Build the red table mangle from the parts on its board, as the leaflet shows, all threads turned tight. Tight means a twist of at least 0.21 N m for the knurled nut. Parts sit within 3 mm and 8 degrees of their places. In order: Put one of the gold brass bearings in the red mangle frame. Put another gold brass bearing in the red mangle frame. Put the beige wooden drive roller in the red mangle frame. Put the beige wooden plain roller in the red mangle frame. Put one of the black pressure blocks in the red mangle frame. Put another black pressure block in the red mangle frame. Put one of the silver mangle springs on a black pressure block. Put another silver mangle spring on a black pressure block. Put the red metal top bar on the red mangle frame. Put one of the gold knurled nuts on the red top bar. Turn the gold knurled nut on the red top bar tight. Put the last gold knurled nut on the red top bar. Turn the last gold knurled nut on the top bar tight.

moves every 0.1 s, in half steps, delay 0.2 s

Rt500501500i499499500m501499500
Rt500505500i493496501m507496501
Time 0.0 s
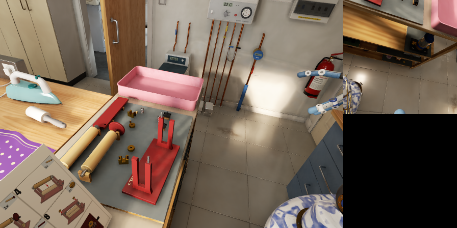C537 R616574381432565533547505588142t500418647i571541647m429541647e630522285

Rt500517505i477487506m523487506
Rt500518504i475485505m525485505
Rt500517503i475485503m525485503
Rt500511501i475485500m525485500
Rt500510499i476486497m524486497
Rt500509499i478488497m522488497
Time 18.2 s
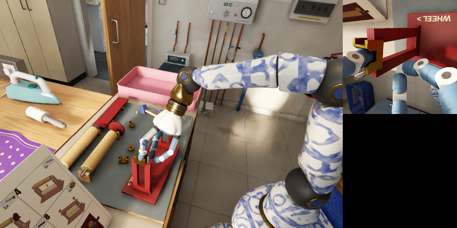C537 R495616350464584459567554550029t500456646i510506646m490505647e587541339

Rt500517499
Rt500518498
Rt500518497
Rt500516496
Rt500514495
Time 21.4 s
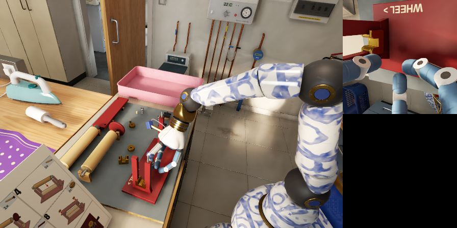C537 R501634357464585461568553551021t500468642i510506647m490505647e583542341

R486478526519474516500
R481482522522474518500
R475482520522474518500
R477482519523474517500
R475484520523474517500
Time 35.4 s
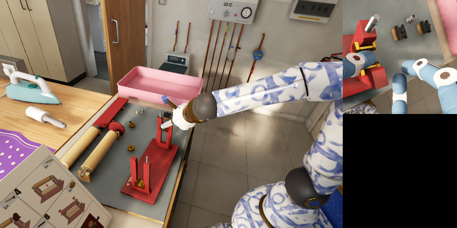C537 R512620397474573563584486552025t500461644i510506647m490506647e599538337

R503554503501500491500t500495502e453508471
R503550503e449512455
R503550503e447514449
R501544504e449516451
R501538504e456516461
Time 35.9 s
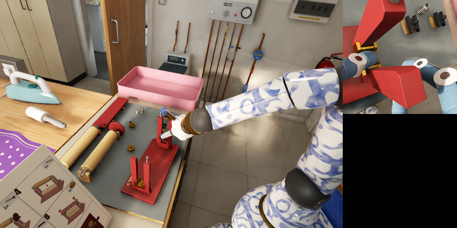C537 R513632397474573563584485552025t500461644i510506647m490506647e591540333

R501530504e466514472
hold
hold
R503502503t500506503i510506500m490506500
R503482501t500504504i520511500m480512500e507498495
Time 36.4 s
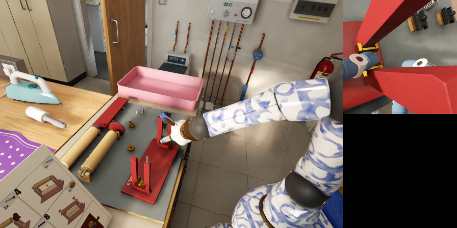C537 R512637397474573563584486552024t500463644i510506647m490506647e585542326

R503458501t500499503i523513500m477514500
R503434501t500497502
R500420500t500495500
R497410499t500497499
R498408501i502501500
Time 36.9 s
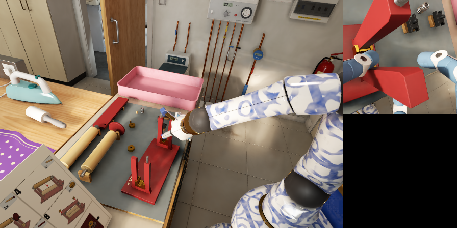C537 R513628397476573563584483552056t500463648i531517647m469518647e592540330

R501412502
R501432502
R498454501
R498476501
hold
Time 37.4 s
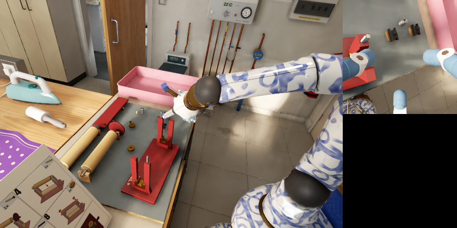C537 R513606397476574563584482552064t500460647i534520647m466520647e605538340

hold
hold
R500500500
R497498499500498500500
R493494498503494497500
R485486495505490492500
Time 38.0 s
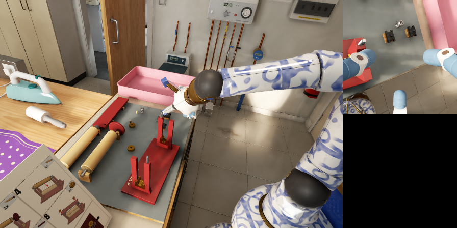C537 R513602397476573564584482552064t500460647i535520647m466520647e605538340

R476480492507482485500
R464478490509476479500
R456476485512470476500
R445478480513464472500e454506474
R438484478513458465500e445510480
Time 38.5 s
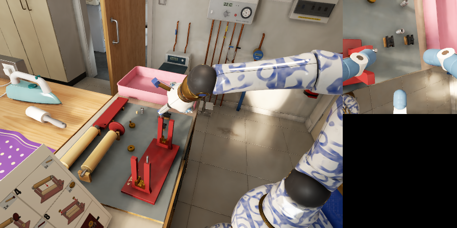C537 R506598395476572565571468562064t500460647i535520647m466520647e601538336

R430496477511452462500e437514481
R420506470510446458500e432520483
R416518470507442457500e426524491
R413532473505438456500e423530501
R414544475503434456500e423534510
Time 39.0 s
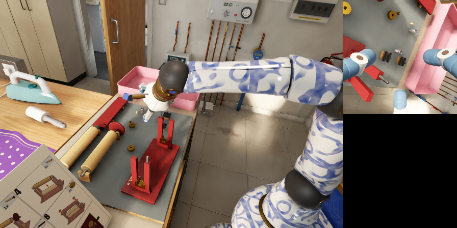C537 R487597387474575561523443579064t500460647i535520647m466520647e585542330

R414554477500432460500e424538520
R418560481497432465500
R424562486493432469500
R430562490490434474500
R439558497489436481500
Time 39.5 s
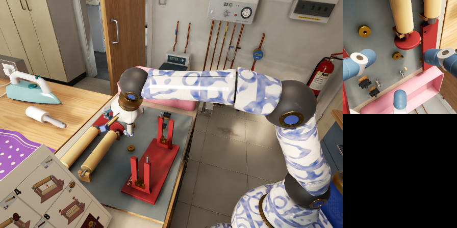C537 R465611381472585545453447571064t500460647i535520647m466520647e563552333

R447552501489442487500
R455544504491448493500
R463536505490454497500
R471526507492462501500
R479518508494472502500
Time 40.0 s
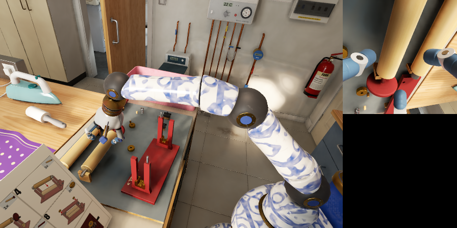C537 R449626380468592521416462539064t500460647i535520647m466520647e550564345

R485514506494482502500
R493508503496490501500
hold
hold
hold
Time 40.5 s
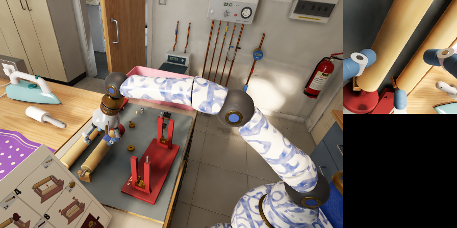C537 R445630381464593509410463524064t500460647i535520647m466520647e546570353

hold
Rt500488500i490495500m510494500
hold
hold
hold
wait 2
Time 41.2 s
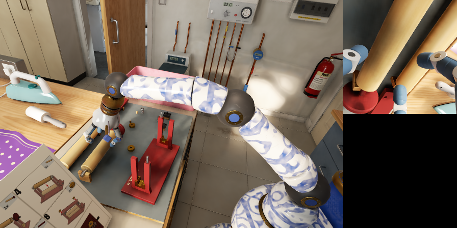C537 R445630381464593509410463524058t500449647i526515647m474515647e546570353

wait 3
R496516501500498500500
R493532503500496500500
R488542502
R488542502
R490538502
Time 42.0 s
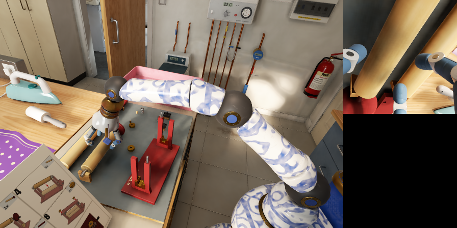C537 R444634381464593509410463522057t500448647i525515647m475514647e545571353

R494532502
R500526500
R504522499
hold
hold
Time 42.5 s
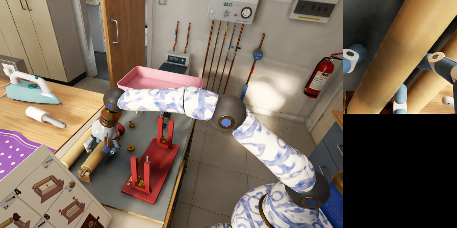C537 R442644381464593509410463522057t500448647i525515647m475514647e543575354

R500500500
hold
Rt500510500
Rt500518501
Rt500518501
Rt500517500
Rt500514499
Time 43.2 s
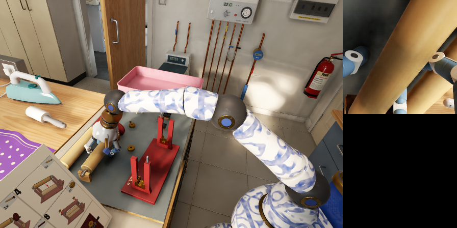C537 R443645381464593509410463522051t500457647i525515647m475514647e543574354

Rt500519497
Rt500518496
Ri500499500
Ri500498500
Ri500496500m500498499
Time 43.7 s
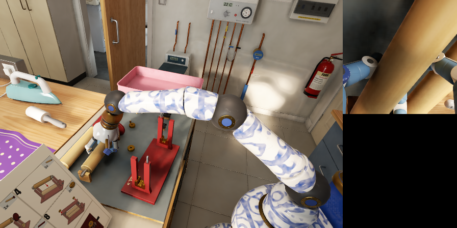C537 R443645381464593509410463522041t500472649i525515647m475515647e543574354

Ri500495499m500497498
hold
Ri499495499m499496499
R498490501
R498474501
R503454501
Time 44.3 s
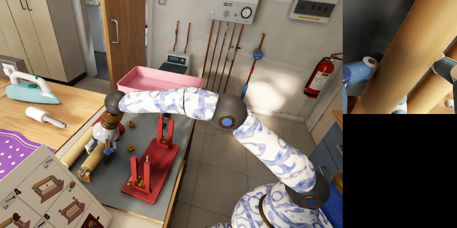C537 R443645381464593509410463522040t500472649i525514647m476514646e543574354

R508444499496508500500i499500500m500499501
R514438497491520499500m501498502
R518450496488528496500i498498499m502497502
R521462494487532494500i497494498m504494501
R523470493485534495500i497491497m506491499
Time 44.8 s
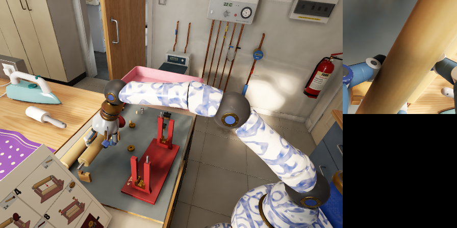C537 R444635381465593509412464529041t500476648i525517647m474517647e545572353

R523470493486536497500i497488497m507489496
R523470493488536496500
R524472495487536494500
R524472495487536494500
R521472494487534494500
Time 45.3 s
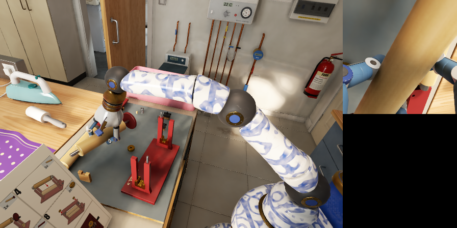C537 R450626379471595507425473560038t500475648i525514646m477513647e547569351

R523472493489534493500
R524472495489536493500
R524472495489536493500
R523472493491536493500
R523474493492536495500
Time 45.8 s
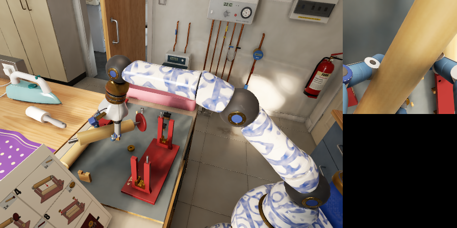C537 R456619378478597505448484584037t500474648i525514646m478513647e548567350

R524474495492536495500
R525476497491536493500
R523478500493538492500
R525478499493538492500
R527478498493536494500
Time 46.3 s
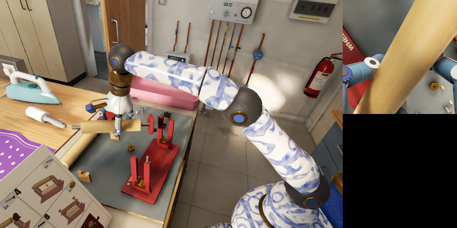C537 R463613377485599502479494598037t500474648i525514646m478513647e548566349

R526480501493536494500
R526482501495536491500
R527482503495536491500
R529484502495536493500
R529484504497538493500
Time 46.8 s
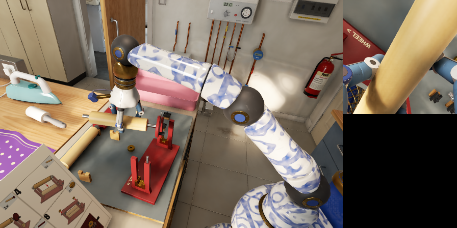C537 R470608377492600501514501599037t500474648i525514646m478513647e549565349

R529484504496538491500
R527486505496536491500i500501501m496502500
R529486504497536493500m494503499
R530486506499538492500i500500501m492503499
R530486506499538492500i500495500m493500499
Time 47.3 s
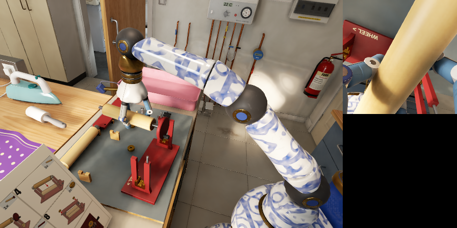C537 R477605378500600498547502588038t500475648i525515646m477514647e551564349

R528488507499536492500i500490499m496496500
R530488506501536491500i500485497m501491500
R530490506501536491500
R530490506501536491500
R531490508501536491500i498499499m507496500
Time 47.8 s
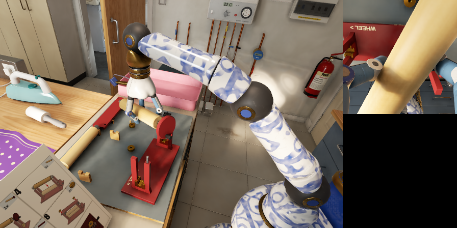C537 R485602379506600497575498566042t500477648i526517648m471517646e553561349

R531490508503536490500i496500499m510496500
R531490508502536489500i495500499m510496500
R531490508503538490500i494496498m510493499
R529492510503538490500i495492498m506491498
R531492510505536490500i496489497m502490496
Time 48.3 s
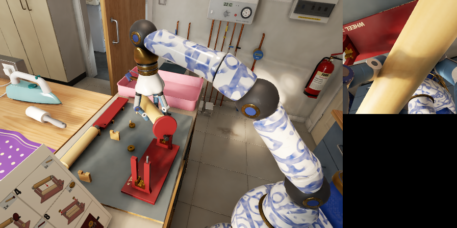C537 R494600381514599495592489537038t500477648i525518647m478516648e555559349

R531494510505534490500
R531494510505536490500
R532494511507536489500
R532494511507536489500
R531494510507534489500
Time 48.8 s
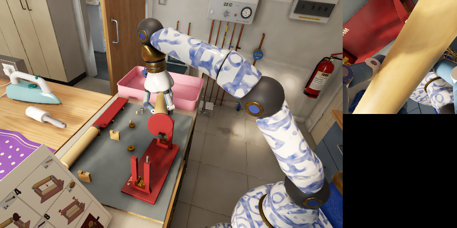C537 R502599384520598492598480503034t500476648i523516646m481512645e558557348

R529494510507532489500
R522496509505526492500
R515496505504518494500
R507496502
hold
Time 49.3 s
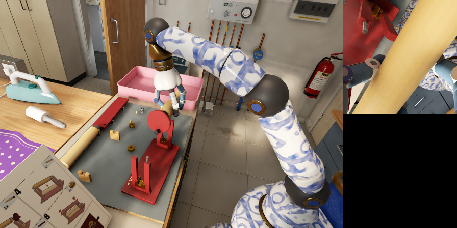C537 R510598387527596490592472472034t500476648i523516646m481512645e559556348

R502498499500500500500
hold
hold
R489494483502498499500
R475494462504498499500
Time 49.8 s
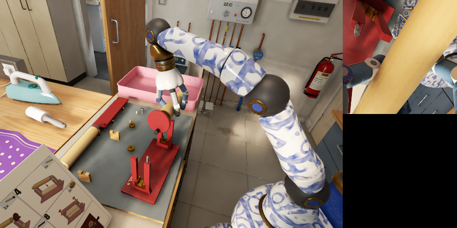C537 R511598387528596490590471469034t500475648i523516646m481512645e559556348

R462500439507496497500
R456506429507496497500
R456516427508496499500
R461528436506496500500
R470536449504496499500
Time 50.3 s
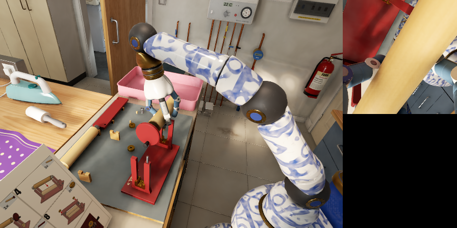C537 R503599373530595496591470470034t500475648i523516646m481512645e556558342

R480542465503498501500
R491558482501498502500
R498574494496500501500
R498584501494500502500
R500584500495500504500
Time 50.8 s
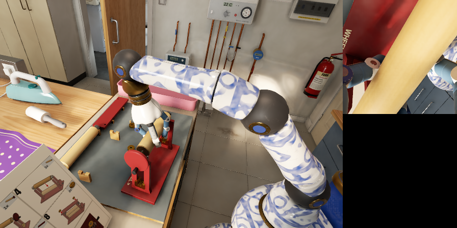C537 R497613363530595499591471471034t500475648i523515646m481512645e554559335

R501568497497500503500
R502546499
R500522500
R500504500
hold
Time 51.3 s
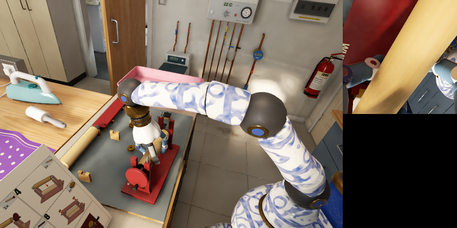C537 R497632363529595496591471472034t500475648i523515646m481511645e553560333

hold
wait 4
R500510500
R501524502
R502518506
R504506509
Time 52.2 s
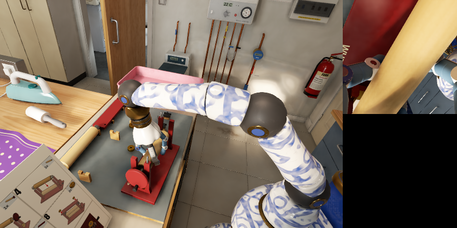C537 R497633363529596496592471472034t500475648i523515646m481511645e553560333

R505500507
R503500503504500499500
R501504502508500499500e494506483
R501510502512500498500e490510474
R499518498e489512476
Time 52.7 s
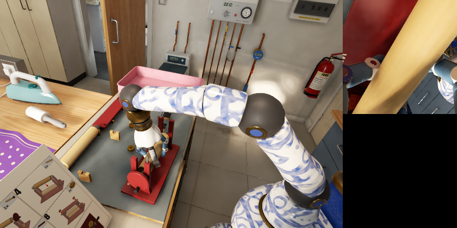C537 R497636364530595497591471472034t500475648i522515646m480511645e552561333

R499524498i505498502m492506503
R499526498i507497502m487509503
R499522498i509496502m484510503
R500512500i507493501m489506502
Ri503491499m502498499
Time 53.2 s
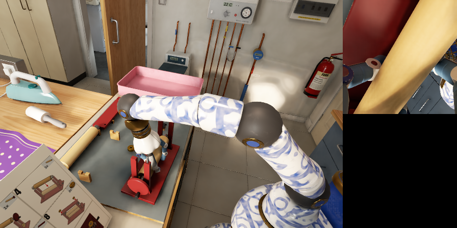C537 R497642364531595502591471470039t500477648i525517647m474516647e550563329

R502500499i497490498m508494499
hold
R502502499t500505498i496499499m504497499
Rt500502499i499500500m498502500
Rt500499500i502501500m494504500
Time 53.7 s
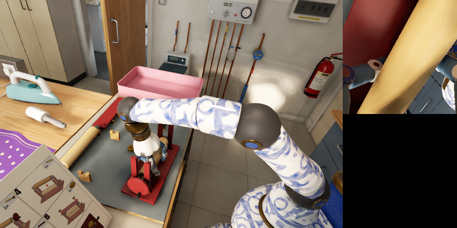C537 R497644364531595502591471470041t500480647i529515648m472516648e549564328

Rt500498500
Rt500498500i504500500m495503500
Rt500499499i504501500m496503500
Rt500494499i505503500m495503500
R500498500t500483499i507505499m492504499
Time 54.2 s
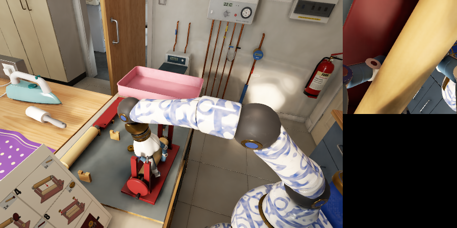C537 R497644364531595502591471470048t500476647i530516648m467519647e549564328

Rt500476499i510507499m489506499
Rt500484500i507505499m492504499
Ri503502499m497502499
Rt500497501i499500500m501499500
R500500500t500497501m503498500
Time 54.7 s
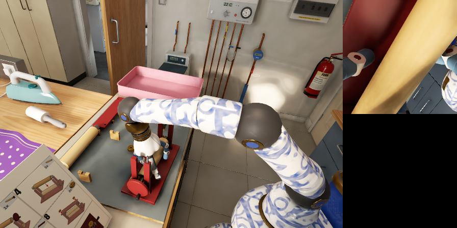C537 R497644364530595502591471470077t500456646i540523647m457525647e549564328

R504490499m504498500
R504478499t500497501m504498500
R495458498t500500501
R487442499t500501500
R485430499500500504500
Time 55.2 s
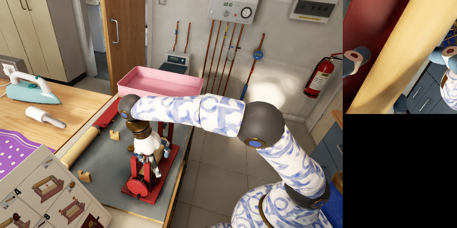C537 R498640364530595502591471470077t500453647i539523647m460523646e550563328

R487424499500500511500t500501499
R494424500500500522500
R500428500498500529500
R504434500496500529500
R503444501497500527500
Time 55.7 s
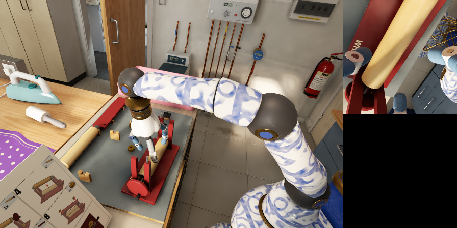C537 R494621363519598502594482470075t500455646i539523647m461523646e555558330

R500458500499500520500
R502472499500500513500
R500486500
hold
hold
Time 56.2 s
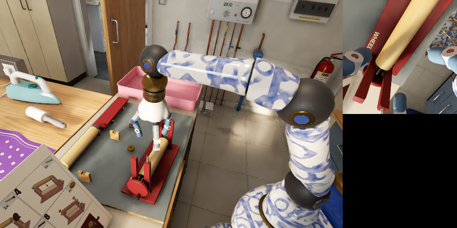C537 R494609363500600500596500471075t500455646i539523647m461523646e568549330

hold
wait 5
R500496500
R500484500e500482500
R500466500e500464500
R500454500e500456500
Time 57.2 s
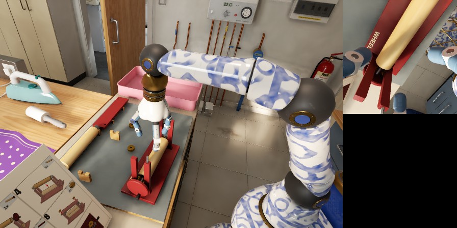C537 R494609363500600500596500471075t500455646i539523647m461523646e569549330

R500450500e500458500
R500452500e500458500
R500460500e500458500
R500476500e500462500
hold
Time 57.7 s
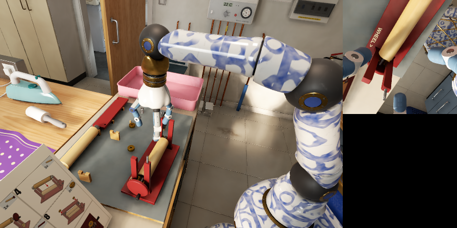C537 R494597363500600500596500471075t500455646i539523647m461523646e569538330

hold
hold
hold
hold
B502499500
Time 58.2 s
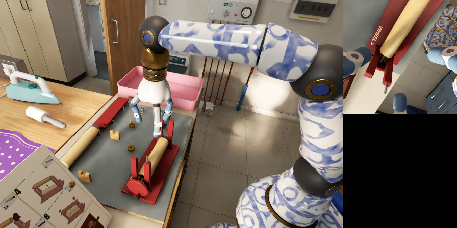C537 R494594363500600500596500471075t500455646i539523647m461523646e569533330

B509495500
B518489500
B525485500
B526485500
R500498500 B521488500
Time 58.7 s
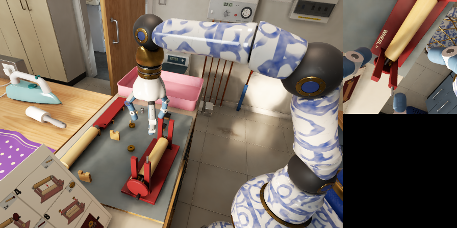C537 R489594366500600501596500471075t500455646i539523647m461523646e565533332

hold
hold
hold
hold
hold
